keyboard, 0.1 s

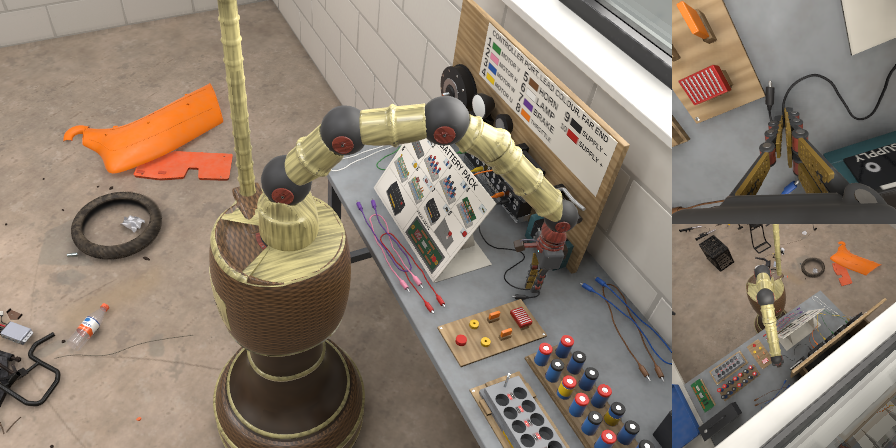R 568 1452 1163, -1 100 0, -4 0 100, 3. Base. Camera 1483, 1 72 69, 100 -1 0

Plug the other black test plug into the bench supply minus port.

> w1 q6 x3
